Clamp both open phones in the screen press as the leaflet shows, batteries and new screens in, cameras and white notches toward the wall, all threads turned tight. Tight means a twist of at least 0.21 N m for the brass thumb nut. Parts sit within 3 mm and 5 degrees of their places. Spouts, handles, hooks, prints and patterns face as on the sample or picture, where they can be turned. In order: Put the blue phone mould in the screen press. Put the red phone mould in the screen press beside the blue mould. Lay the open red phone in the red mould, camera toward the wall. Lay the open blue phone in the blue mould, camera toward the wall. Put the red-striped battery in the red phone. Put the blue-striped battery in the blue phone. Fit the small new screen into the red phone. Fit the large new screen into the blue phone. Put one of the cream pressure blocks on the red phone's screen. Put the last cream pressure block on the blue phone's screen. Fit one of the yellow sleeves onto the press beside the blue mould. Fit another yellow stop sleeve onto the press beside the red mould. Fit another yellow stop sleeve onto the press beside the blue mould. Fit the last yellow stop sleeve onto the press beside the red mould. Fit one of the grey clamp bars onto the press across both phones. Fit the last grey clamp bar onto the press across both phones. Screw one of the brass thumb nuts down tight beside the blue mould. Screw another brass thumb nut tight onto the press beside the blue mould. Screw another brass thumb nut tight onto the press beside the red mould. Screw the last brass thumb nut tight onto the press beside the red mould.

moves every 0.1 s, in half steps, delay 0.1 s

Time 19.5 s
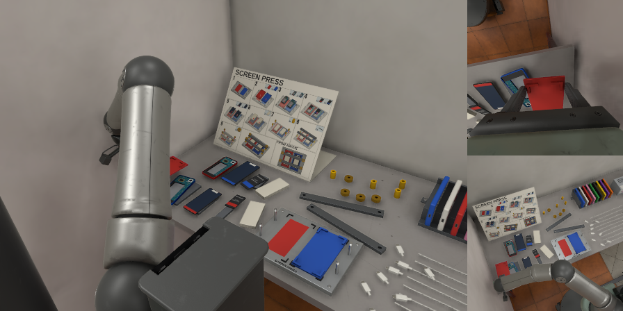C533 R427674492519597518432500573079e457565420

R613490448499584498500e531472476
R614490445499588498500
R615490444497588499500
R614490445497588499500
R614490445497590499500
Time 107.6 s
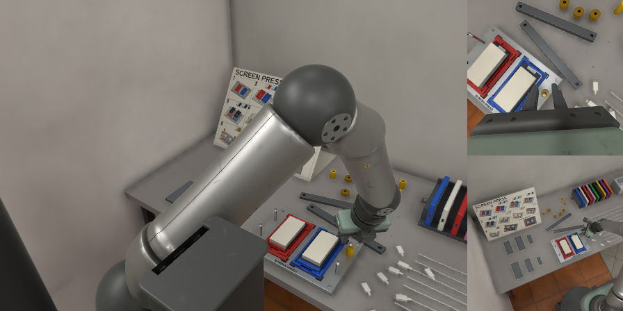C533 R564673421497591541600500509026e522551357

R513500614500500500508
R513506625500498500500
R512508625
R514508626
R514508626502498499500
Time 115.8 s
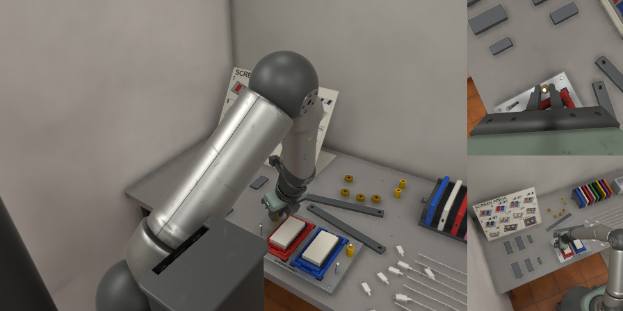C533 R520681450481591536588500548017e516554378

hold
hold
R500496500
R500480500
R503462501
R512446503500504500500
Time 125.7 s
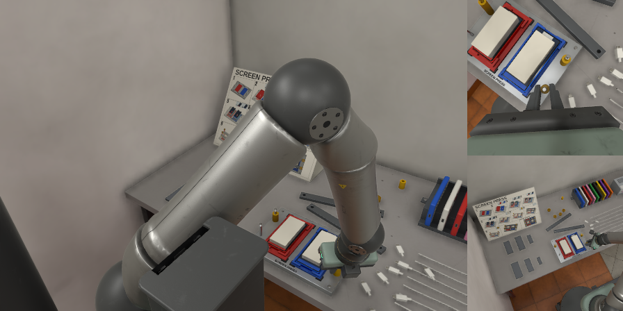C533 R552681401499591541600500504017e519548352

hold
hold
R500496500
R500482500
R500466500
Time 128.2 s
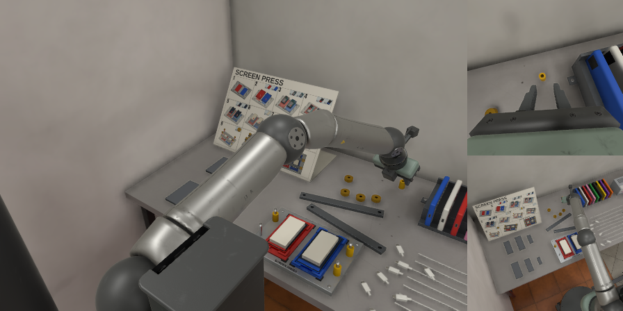C533 R618675478544581538565500424034e519595410

R524514526503510496500
R511516510
R505510502
hold
R502500499
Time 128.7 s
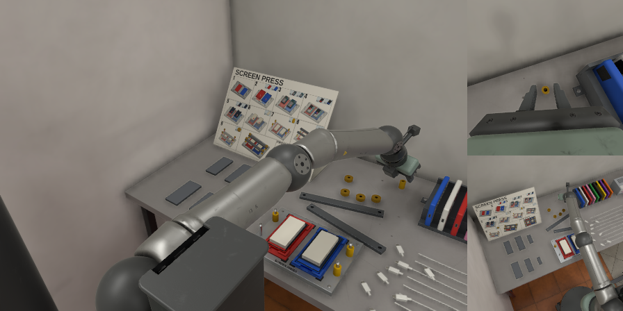C533 R623678483548580536560500420034e522613411

hold
R500500500
hold
R501502502
R504508503
R504516503
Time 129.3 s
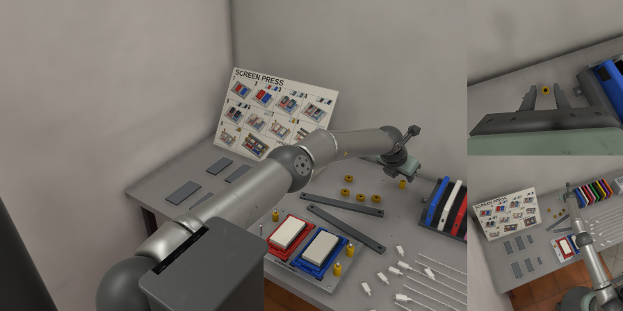C533 R623678484548580536560500420034e523613410

R502522504
R501524502
R500522500
R500514500
hold
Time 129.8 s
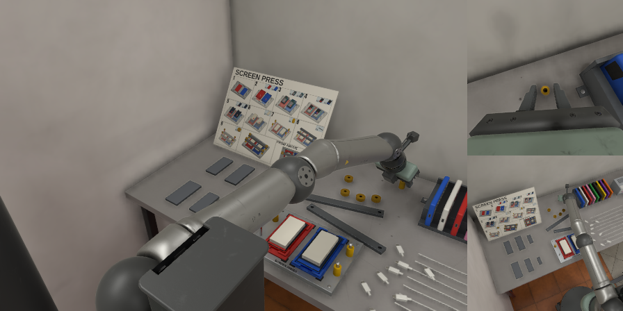C533 R623684484548580536560500420034e524620409

hold
R500500500500500500479
R500500500
hold
hold
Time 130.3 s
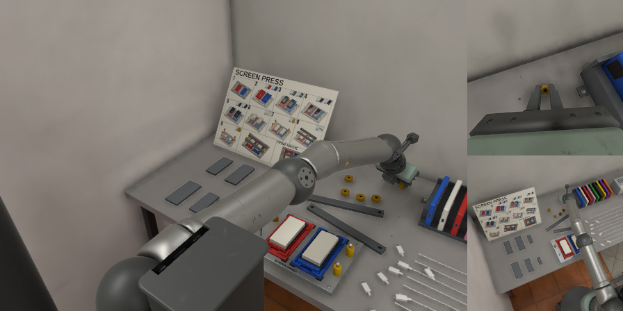C533 R623685484548580536560500420016e524620409

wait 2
R498484501
R496466500
R480454492500504500500
R463450482500508500500
R439462474500510500500
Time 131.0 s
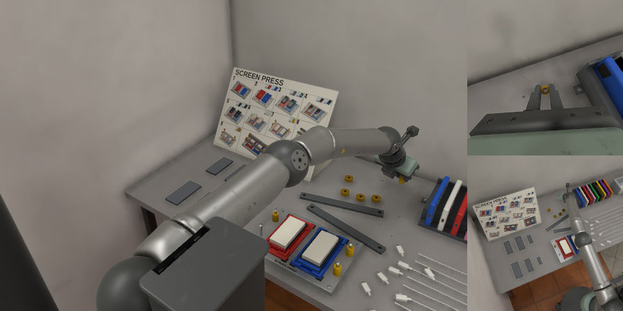C533 R621677483549580536559500419016e521611412

R424482466498512501500e417398531
R409494459498516501500
R396494455498518501500
R389494449498518501500
R386494448498520501500
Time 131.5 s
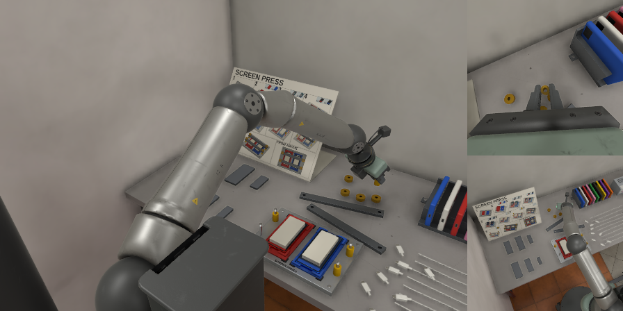C533 R593672471554580528546500411016e493577419

R386496448498520501500
R389494449498520501500
R389494449500520500500
R387494450500520500500
R387494450498520501500
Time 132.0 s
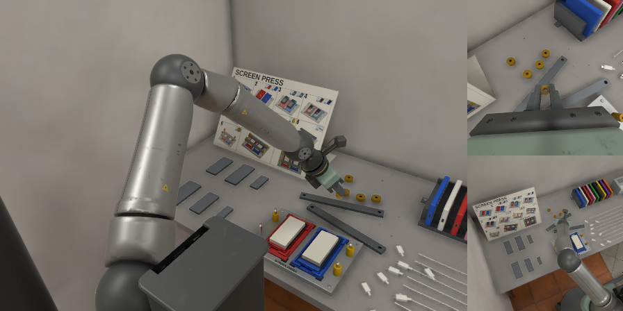C533 R564670459557580519531500405016e471566419

R387494450498520501500
R388492452500520500500
R388492452500520500500
R388494452497520499500e346540479
R392494455499520498500e347550469
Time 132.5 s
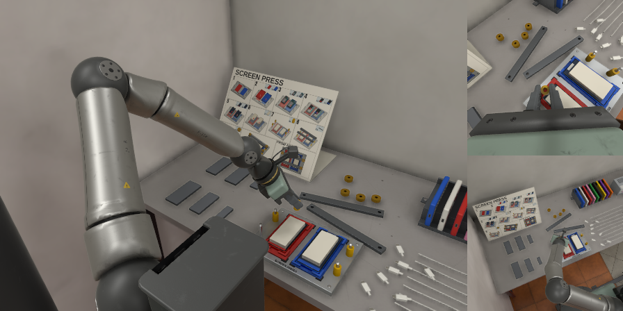C533 R533668445559580508514500401016e435564416

R401494461500518500500e370546461
R422494467500514500500
R445500478500510500500
R470510488
R489514496498502501500
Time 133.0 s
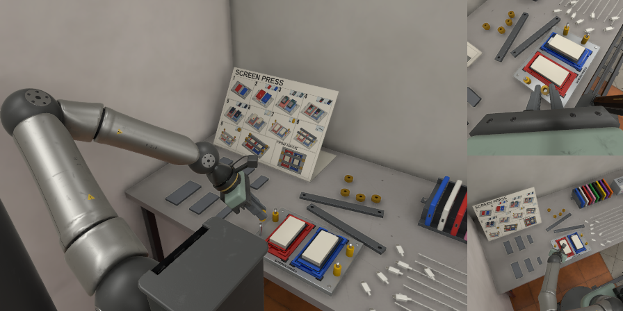C533 R511667435560580501501500400016e404574406

R497508499
hold
hold
hold
R500504500
R500506500
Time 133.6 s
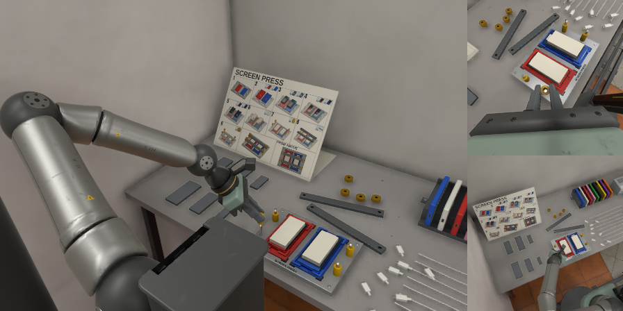C533 R510669435560580500500500400016e403575406

R500508500501500497500
R500508500
R500510500500500500500
R500510500
R500510500
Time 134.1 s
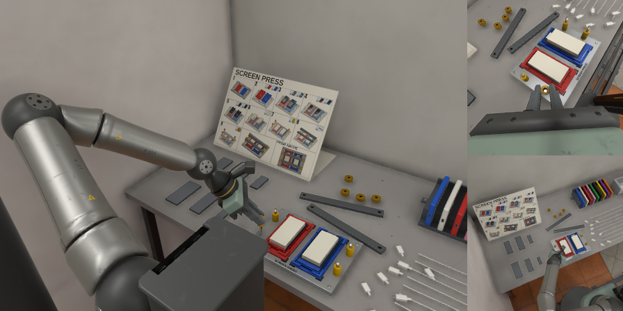C533 R510672435560580500500500400016e403576407

R500510500
R500512500
R498512501
R500512500
R500510500
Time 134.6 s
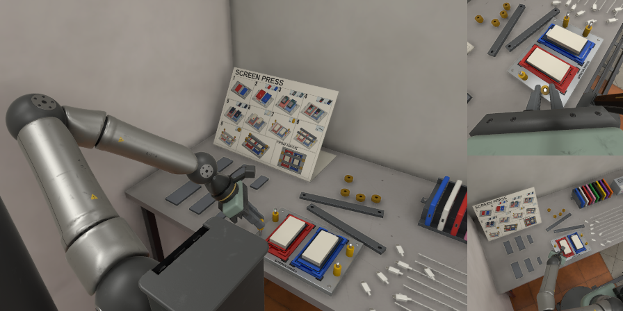C533 R510675435560580500500500400016e404577408

R500510500
R500512500
R500512500
R500510500
R500510500
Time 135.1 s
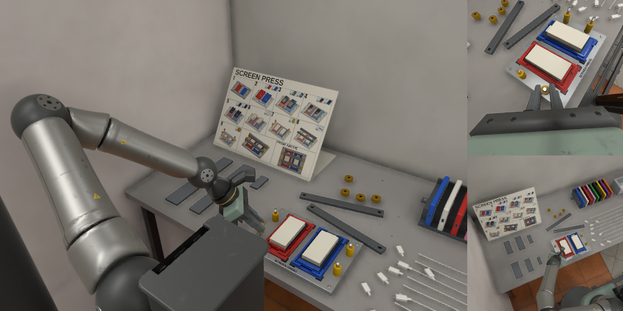C533 R510678435560580500500500400016e405578410

R500512500
R500512500
R500510500
R500510500
hold
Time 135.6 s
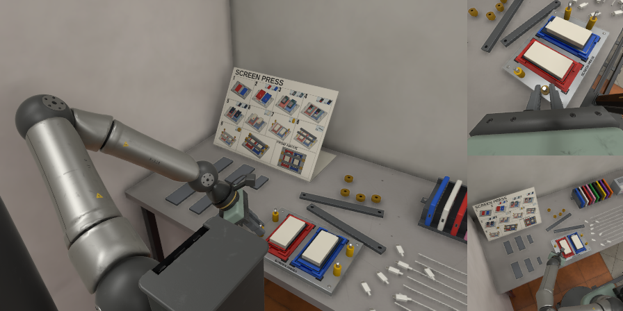C533 R510681435560580500500500400016e406579411

hold
R500500500500500500510
hold
hold
R501488502
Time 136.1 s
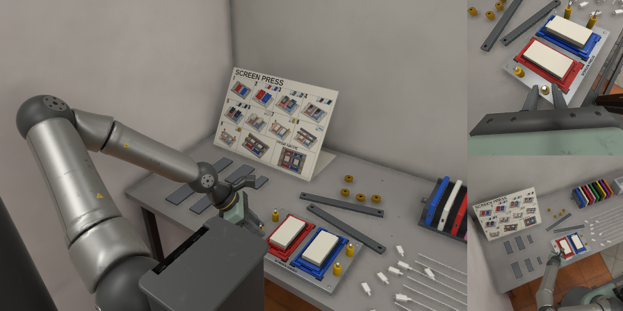C533 R510681435560580500500500400026e407580412

R501474502
R512468501500506504500
R526470503500514509514
R553482508502524517500
R578496509504536527500
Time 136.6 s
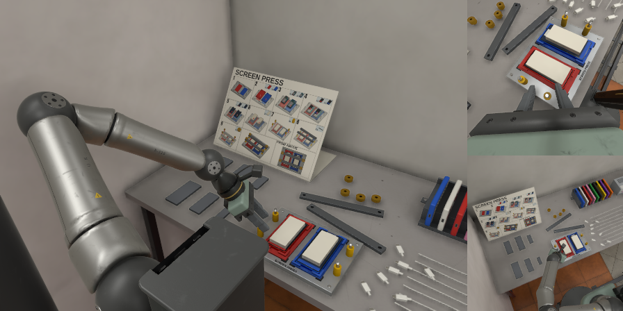C533 R514675436556583496493500400040e408578411

R600502514508544534500e635508568
R608504517511550537500e655514563
R612504520515552535500
R612504521518550533500
R605502520522548532500
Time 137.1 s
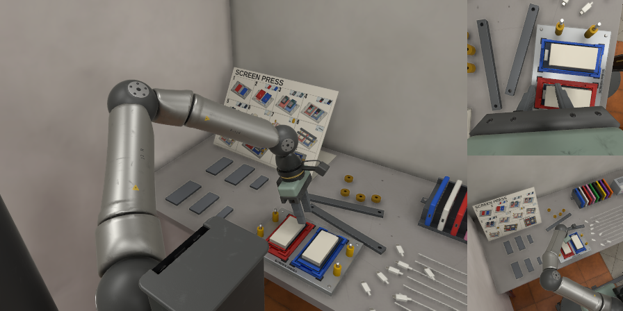C533 R543675440522597487450500414040e445580427

R595502521522544527500
R575514517518534518500
R551532513514522511500
R527538509510512506500
R509532505
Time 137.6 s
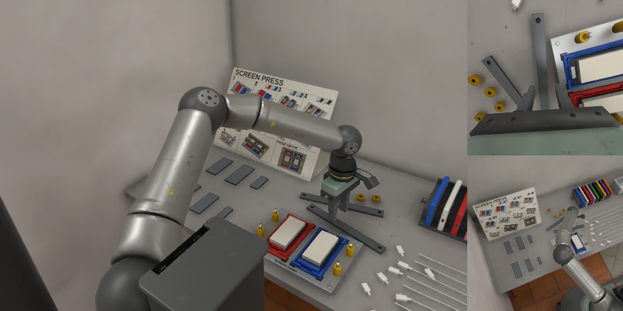C533 R563680445501600499425500434040e480586428

R501520502e503516505
R500508500500500500500
hold
hold
R499510498
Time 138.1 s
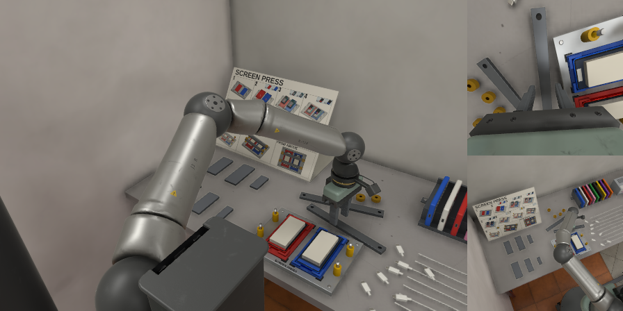C533 R564683445500600500424500435040e482590428

R499522498
R500524500
R500520500
R500512500
hold
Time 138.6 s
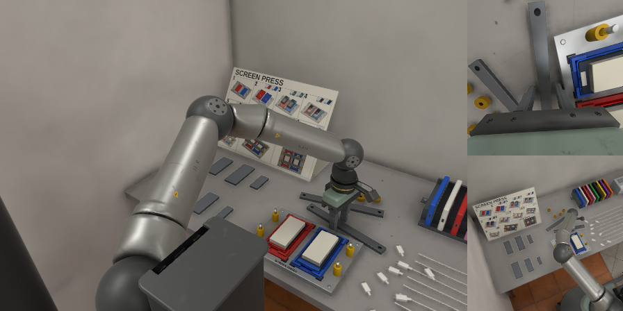C533 R564688445500600500424500435040e483592429

hold
R498500501500502500476
hold
hold
hold
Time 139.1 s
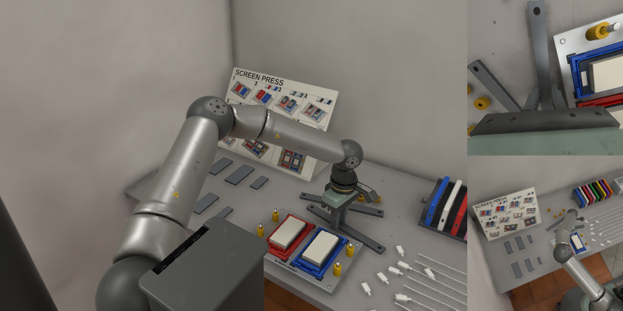C533 R564688445500600500424500436023e483592429

hold
R500500500500500500492
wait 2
R500488500
R497472499500498500500
R487452495500496500500
R472440487500494500500
R447442477500490500500e442444490
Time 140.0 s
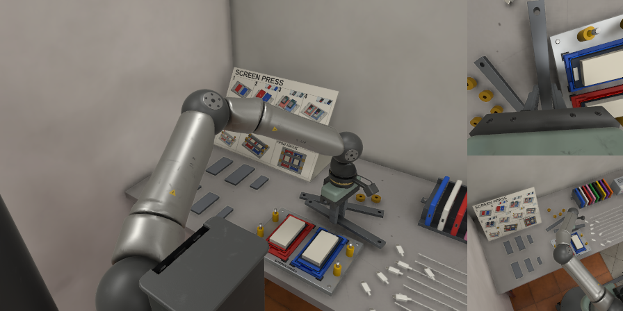C533 R562681444500600500425500434023e481588428

R425454469500484500500e426442489
R419464470497482499500
R426474471498484501500
R444486476498488501500
R460496482498492501500
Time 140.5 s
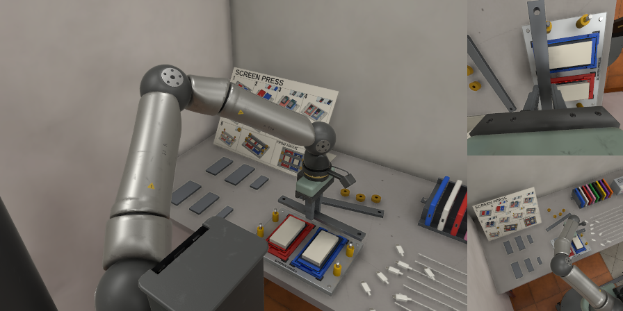C533 R542671437500600500435500424023e464572424

R478510491
R492516497
R498510501500500500500
R500502500
hold
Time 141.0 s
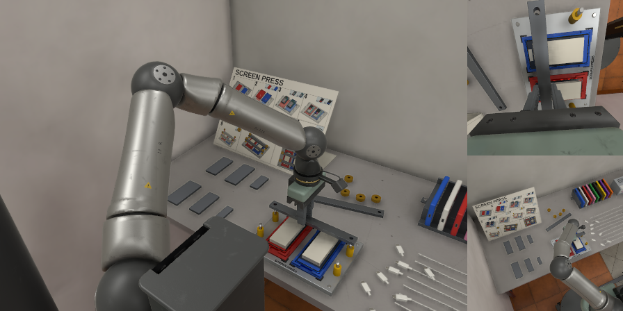C533 R538673435500600499437499422023e460570423

hold
R500502500
R500504500
R502506499
R502508499
R501508502
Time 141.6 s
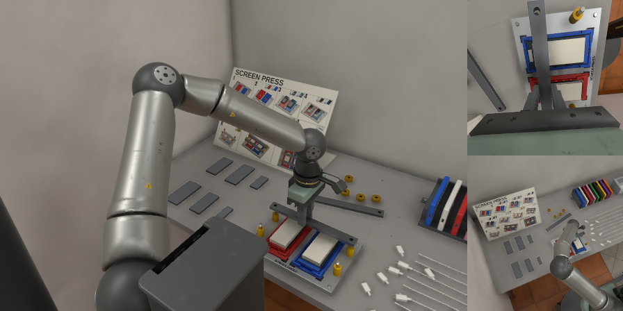C533 R538674435500600499437500422023e460571423

R498510501
R498510501
R500510500
R500510500
R500510500
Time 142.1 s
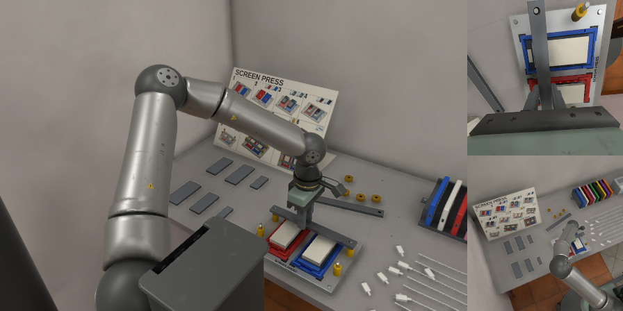C533 R538677435500600499437499422023e461572424

R500510500
hold
hold
hold
R500500500500500500510
R500500500500500500509
